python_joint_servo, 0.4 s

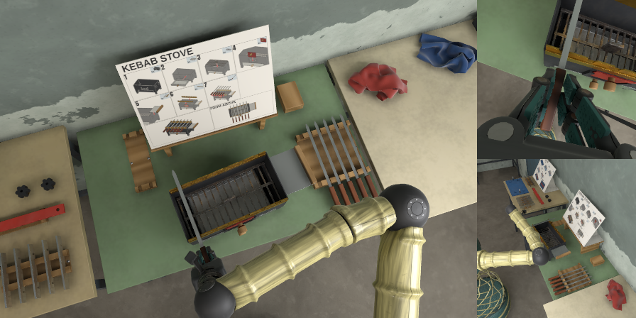R joints 99 38 96 131 78 96 94, 598 -37 206, 43 -2 -90, -4 -100 1, 15. Torso joints 532. Base. Camera 540 -104 1221, 26 -13 -96, -43 -90 0
arm.servo_j([1.737, 0.659, 1.672, 2.284, 1.364, 1.684, 1.640])
arm.gripper.move(0.015)
torso.move(0.532)
base.move(0.000, 0.000, 0.000)

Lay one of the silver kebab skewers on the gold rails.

arm.servo_j([1.718, 0.664, 1.653, 2.296, 1.330, 1.664, 1.652])
arm.gripper.move(0.000)
